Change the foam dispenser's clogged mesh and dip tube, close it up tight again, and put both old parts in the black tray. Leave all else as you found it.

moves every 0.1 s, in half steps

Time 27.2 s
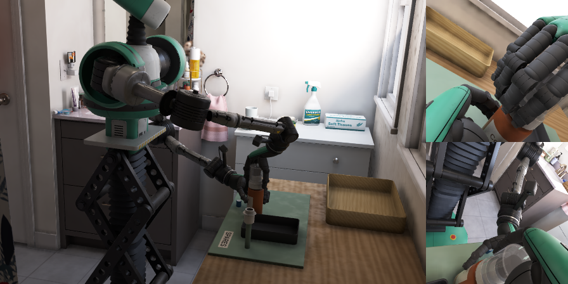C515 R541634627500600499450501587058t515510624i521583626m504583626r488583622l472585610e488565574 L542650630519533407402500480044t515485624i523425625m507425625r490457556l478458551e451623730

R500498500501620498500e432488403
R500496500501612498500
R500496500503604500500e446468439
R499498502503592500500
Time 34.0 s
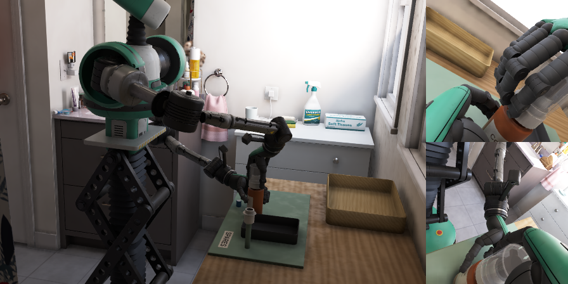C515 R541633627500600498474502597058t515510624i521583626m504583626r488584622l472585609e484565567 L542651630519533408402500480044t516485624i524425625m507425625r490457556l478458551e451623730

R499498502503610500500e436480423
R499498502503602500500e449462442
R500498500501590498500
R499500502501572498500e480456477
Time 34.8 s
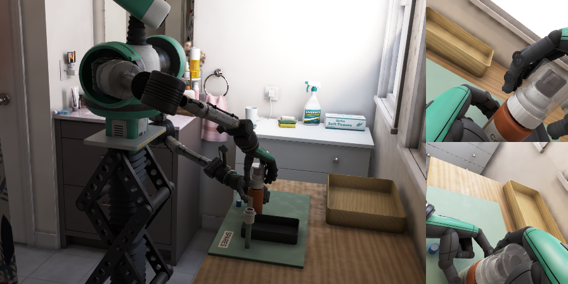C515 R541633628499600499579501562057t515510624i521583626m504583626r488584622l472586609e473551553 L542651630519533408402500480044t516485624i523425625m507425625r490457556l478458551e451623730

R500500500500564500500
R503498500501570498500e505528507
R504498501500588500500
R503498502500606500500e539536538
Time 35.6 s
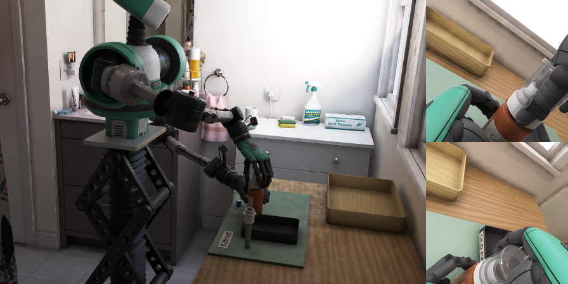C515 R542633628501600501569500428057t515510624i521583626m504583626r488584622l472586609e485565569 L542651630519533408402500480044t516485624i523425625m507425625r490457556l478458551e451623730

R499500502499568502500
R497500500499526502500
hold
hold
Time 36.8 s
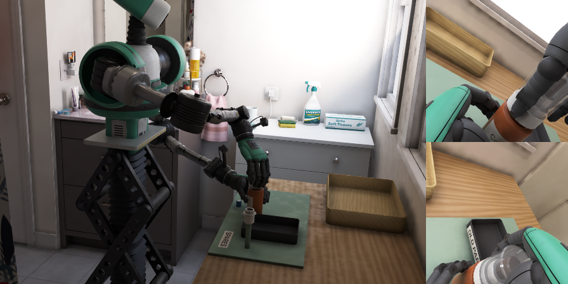C515 R541633628500600500555500417044t516516624i521576625m504574626r488572622l472573609e489568575 L542651630519533408402500480044t516485624i523425625m507425625r490457556l478458551e451623730

R500500500500448500500t502532492i499484497m500492497l500499500
R500498500500406500500t502535490i499481496m500490497e464466433 Lt502456486i498522494m498521493
R498498499500386500500i500479495m501488496l500499500
R498500499502380501500t502534489m501487496r500498500l500497500e441462423
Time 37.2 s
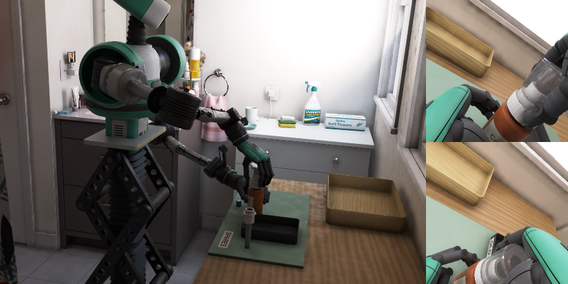C515 R541633628499600499595500470041t516520624i522576625m504575625r488570622l472572609e482562564 L542650630519533408402500480044t515485624i524425625m506425625r490457556l478458551e451622730

R498500499502380501500
R498500499503384500500e451456449
R500500500503404500500e474450472
R500500500503426500500
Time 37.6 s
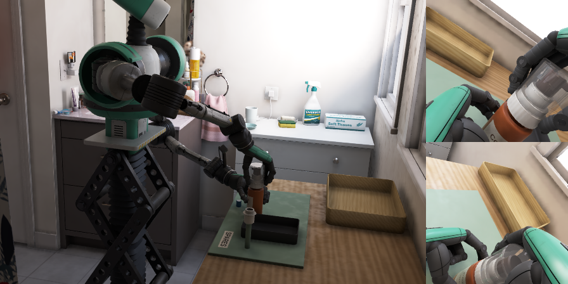C515 R541633628500600499589501546040t515520624i522576625m504575625r488568622l472570609e473553554 L542650630519533408402500480045t515485624i524426625m506425625r490457556l478458551e451623730

R500500500502438501500
R500500497500442500500
R501500498500444500500
R503500500500444500500e502524501
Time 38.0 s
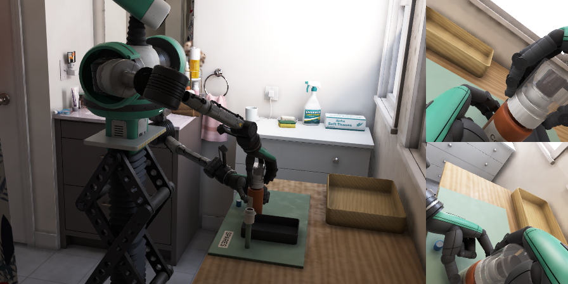C515 R541633628500600499562501578040t515520624i522576625m504575625r488568622l472570609e474548554 L542650630519533407402500480045t515485624i524425625m506425625r490457556l478458551e451623730

R502500501500442500500e496560499
R500500500500440500500e498570503
R500500500500426500500e512570520
R500500500500406500500
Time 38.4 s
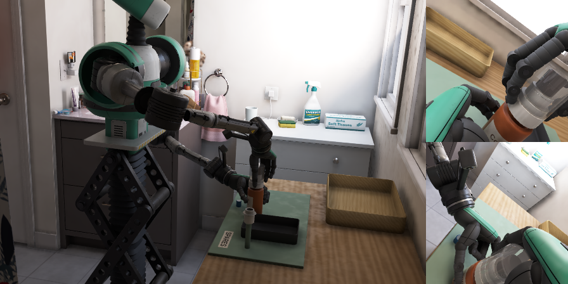C515 R541633628500600499515501599040t515520624i522576625m504575625r488568622l472570609e475561556 L542650630519533408402500480045t515485624i524426625m506425625r490457556l478458551e451623730

R500500500500390500500
R502500501500384500500
R500500500500382500500e569504596
R500500500500380500500
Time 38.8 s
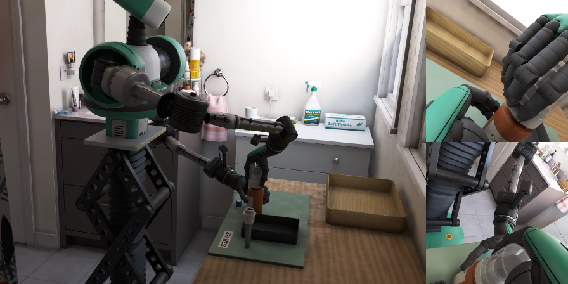C515 R541633628500600501435500576040t515520624i522576625m504575625r488568622l472570609e487567572 L542650630519533408402500480045t515485624i524426625m506425625r490457556l478458551e451623730

R500500500497380500500e557482609
R500500500497380500500
R498498499497410500500
R500498497497458500500
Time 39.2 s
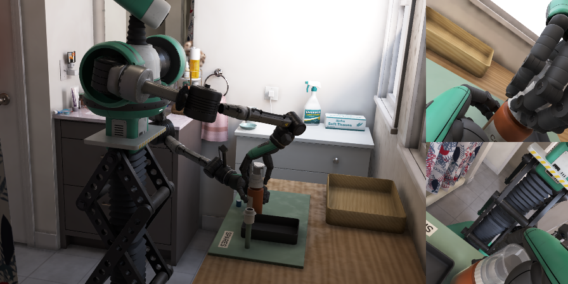C515 R541632628499600501401499514040t515520624i522575625m504575625r488568622l472570609e496564591 L542650630519533407402500480045t515485625i524426625m506425625r490457556l478458551e451622730

hold
hold
Rt503532490i498479495m501488497
Rt501516497i499490499m500494499
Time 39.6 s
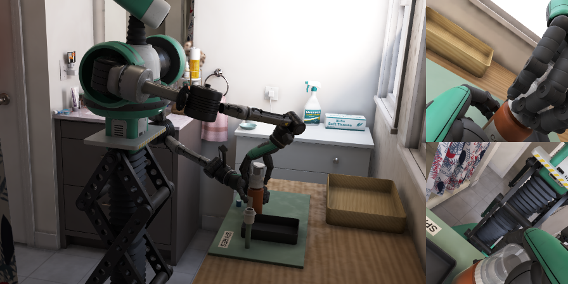C515 R541633628500600500401500512040t515520624i522576625m504575626r488568622l472570609e496564592 L542650630519533407402500480045t515485625i524426625m506425625r490457556l478458551e451622730

Rt500499500i501500500m500499500
R500500500500502500500i501501500m500501500r500501500l500501500
R501500498500504500500t500499500i500502500m500502500r500502500l500502500
R501500498500508500500t500499500i500502500m500502500r500503500l500503500
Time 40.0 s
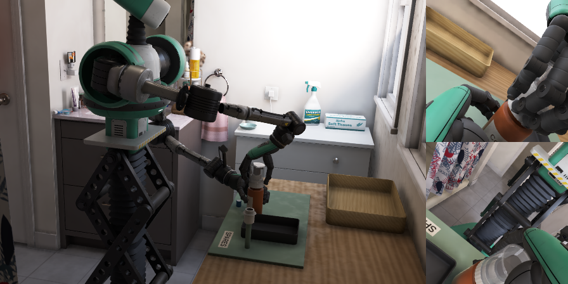C515 R541632628500600500401500515045t515517624i523578626m504577626r488569622l472571609e496564592 L542650630519533407402500480045t515485625i524426625m506425625r490457556l478458551e451622730

R500500500500518500500t500498500i500503500m500503500r500504500l500504500
R500500500500556500500t500492500i499507500m500508500r500513500l501510500e488500457
R498500499500594500500t500493500i499505500m500506500r500513500l500513500
R500500497500614500500t500496500i499502500m500503500e456504401
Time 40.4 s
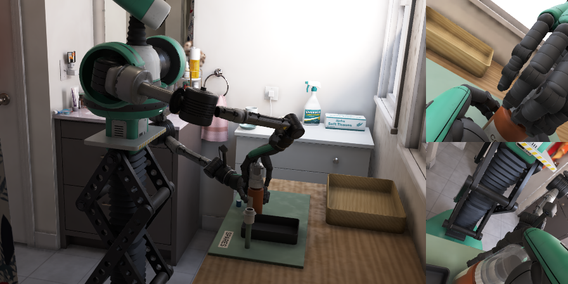C515 R541633628500600499420500560058t515510624i522584626m503584626r488582622l472583609e493565583 L542650630519533407402500480045t515485625i524426625m506425625r490457556l478458551e451623730

R500498497500618500500l500505500
R498500499501618498500
R499500502501616498500m501499499e431492407
R500498500501610498500
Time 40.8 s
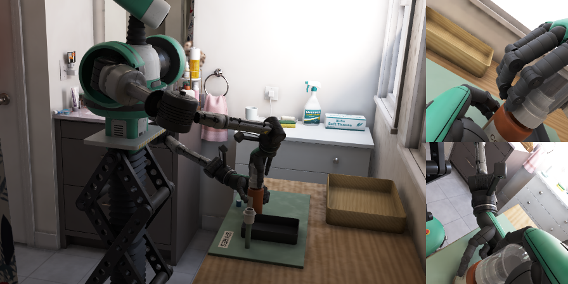C515 R541633628500600499494501600057t515511624i522583626m504583625r488584622l472586609e480564563 L542650630519533407402500480045t515485625i524426625m506425625r490457556l478458551e451622730

R500498500503602500500e448466441
R499498502503588500500e465454460
R499498502501572498500
R499500502501562498500
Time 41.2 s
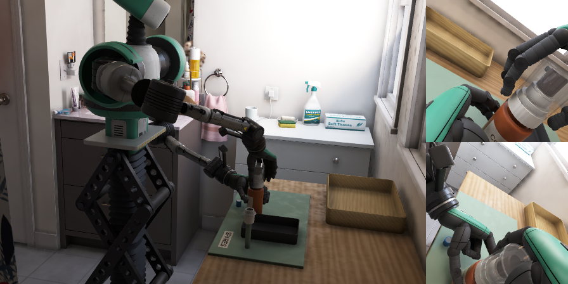C515 R541633628500600499553501585057t515511624i522583626m504582625r488584622l472586609e473556554 L542650630519533407402500480045t515485625i524426625m506425625r490457556l478458551e451623730

R500500500500560500500e500458497
R499500502500560500500
R499500502500562500500
R500500500502564501500
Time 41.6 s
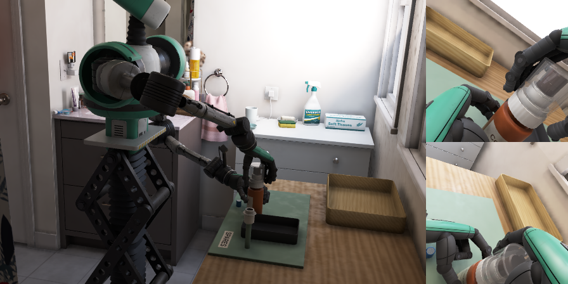C515 R541633628499600500585501553057t515511624i522583626m504582625r488584622l472586609e472552553 L542650630519533407402500480045t515485625i524426625m506425625r490457556l478458551e451623730

R503498500500568500500
R503500500498586499500e519530518
R503500502498606499500
R503498502500614500500e554534558
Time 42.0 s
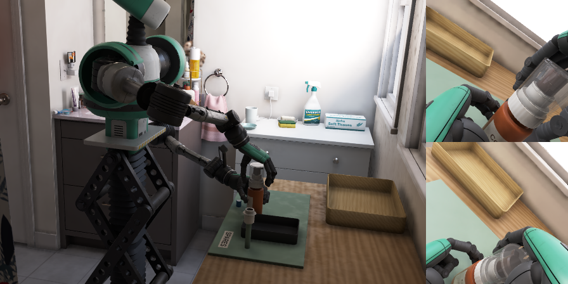C515 R541633628500600500599501487057t515511624i522583626m504582625r488584622l472586609e476559557 L542650630519533407402500480045t515485625i524426625m506425625r490457556l478458551e451623730

R502498501500616500500
R503500500497618500500e558536582
R500502500497610500500
R499500502497568500500
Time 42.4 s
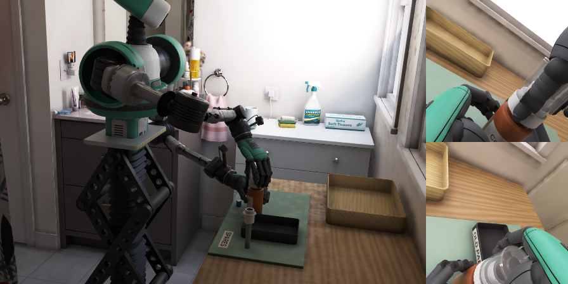C515 R541632628501600500560500420057t515511624i522583626m504582625r488584622l472586609e487567572 L542650630519533407402500480045t515485625i524426625m506425625r490457556l478458551e451622730

R499502502499526502500
hold
hold
R500500500499498502500t500503500i499498499m500498500r500497500l500498500
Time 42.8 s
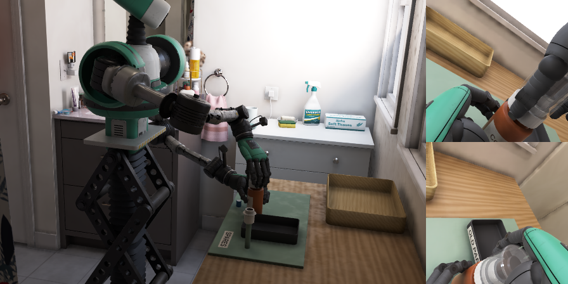C515 R541633628500600500556500417057t515511624i521583626m504582625r488584622l472586609e488568575 L542650630519533408402500480044t515485625i524426625m506425625r490457556l478458551e451622730

Rt500505500i499496499m500495500r500495500l500495500
R500498500500498500500i500495500
Rt500504500i500495500m500495500r500495500l500496500
R500500500500498500500t500504500i500495500m500495500r500495500l500496500
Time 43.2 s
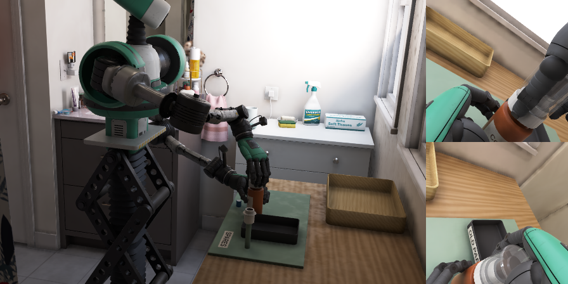C515 R541632628500600500557500418046t515515624i521577625m504577625r488578622l472580609e488568575 L542650630519533407402500480045t515485625i524426625m506425625r490457556l478458551e451622730

Rt500504500i500495500r500495500l500496500 Lt502456485i497523493m500520493
R500500500500498500500t500499500i500500501m499496500r500495500l500496500
R500500500500488500500t500506499i500498500m500499500r500495500l500495500
R501500498502448501500t501520496i500491498m500496499e485476465
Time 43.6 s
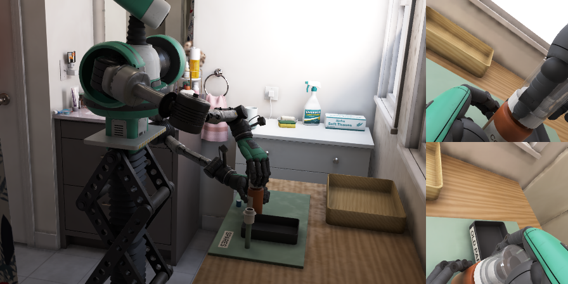C515 R541632628500600500564500423043t515517624i521576626m504574625r488571622l472574609e488568574 L542650630519533407402500480045t515485624i523426625m507425625r490457556l478458551e451622730

R501498498502408501500t503532491i500483496m500493498
R498498499500388500500t503535489i499481495m500491497e448462421
R498496499501382498500t503535489i499480495m500489497r500499500l500499500
R500496500503382500500i499479495r500498500l500498500e441462436
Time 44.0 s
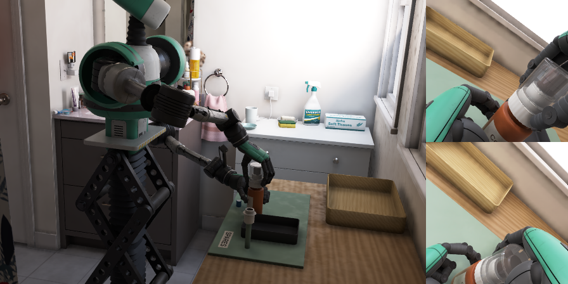C515 R541632628499600499600501495040t515520624i521576625m503574625r488570622l472572609e478560559 L542650630519533408402500480044t515485624i523426625m507425625r490457556l478458551e451623730

R500496500502388501500
R500496500503408500500e477452477
R501496498503428500500
R501496498502438501500
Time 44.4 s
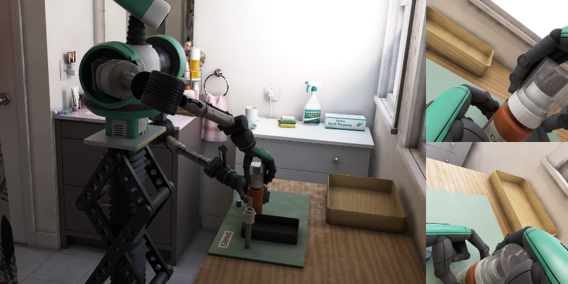C515 R541632628499600499583501556040t516520624i521576625m503574625r488568622l472571609e473551553 L542650630519533407402500480044t515485624i523426625m507425625r490457556l478458551e451622730

R501496498500442500500
R503496500501442498500
R503496500501442498500t501533490i500478495m501488497e500528500
R500496500500442500500
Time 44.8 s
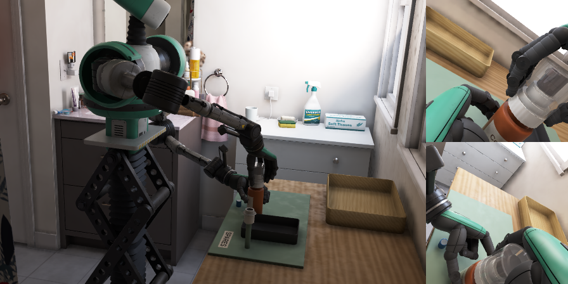C515 R541632628500600500552500585040t515520624i521576625m503574625r488568622l472571609e473551554 L542650630519533407402500480044t515485624i523426625m507425625r490457556l478458551e451622730

R500496500500440500500
R500496500500426500500
R502496501500406500500
R502496501500392500500
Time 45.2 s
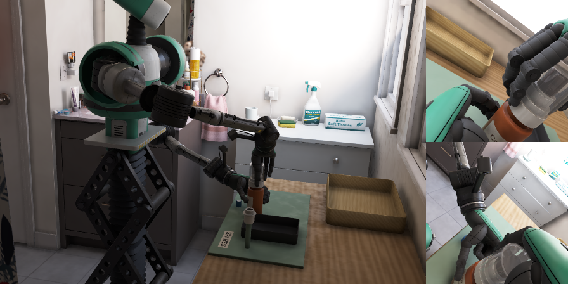C515 R541632627500600500494500600040t515520624i522576626m504574625r488568622l472571609e478560559 L542650630519533408402500480044t515485624i523426625m507425625r490457556l478458551e451623730

R500496503500384500500e563520581
R499496502499382502500
R499496502499382502500e563496604
R500500500497382500500
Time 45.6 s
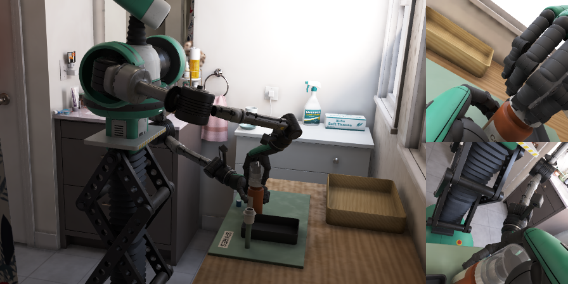C515 R541631628500600501420499559040t514520624i522576626m504575625r488568622l472571609e491563578 L542650630519533407402500480044t515485624i523426625m507425625r490457556l478458551e451623730

R500500500497380500500
R501498498497410500500e524490573
R500496497497460500500
R500494497
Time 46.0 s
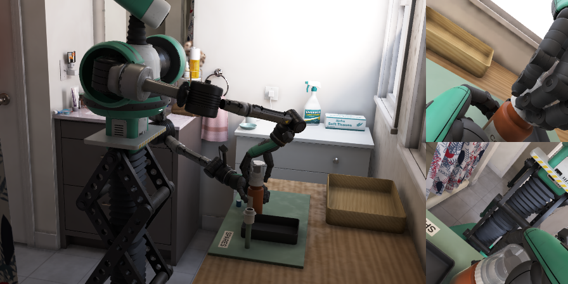C515 R541631628500600501401499513040t514520624i522576626m504575625r488568622l472571609e497561592 L542650630519533407402500480044t515485624i523426625m507425625r490457556l478458551e451622730

R500496497
R501494498t504533489i498478494m501487496
hold
hold
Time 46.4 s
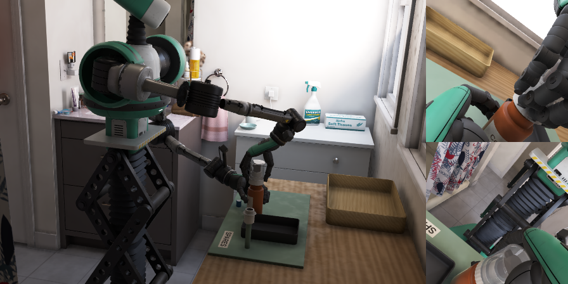C515 R541630628500600500401500513040t514520624i521576625m504574625r488568622l472571609e497561592 L542650630519533407402500480044t515485624i523426625m507425625r490457556l478458551e451622730

hold
R500496500500502500500
R500474500500518500500
R503452502500540500500
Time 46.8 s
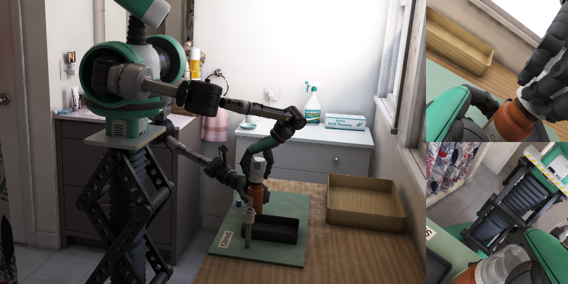C515 R541626628500600500403500522040t514520624i521576625m504574625r488568622l472571609e496560590 L542650630519533407402500480044t515485624i523426625m507425625r490457556l478458551e451622730

R519450515498562499500
R535460533500578500500e499486489
R553482552500582500500e506496512
R567500566500582500500e508508532
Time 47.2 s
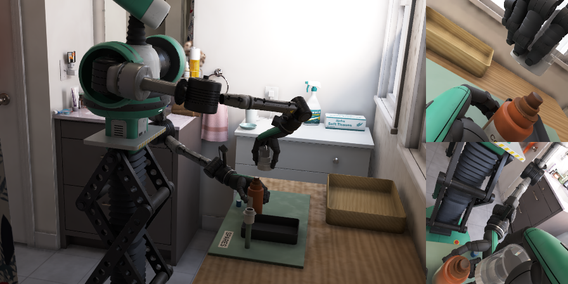C515 R550620636500600500430500571040t514520624i521576625m504574625r488568622l472571609e496558588 L542650630519533407402500480044t515485624i523426625m507425625r490457556l478458551e451622730

R572510573500582500500e509512540
R572512570501582498500e506508531
R563526563500582497500e500512513
R551540551500584497500e496516492
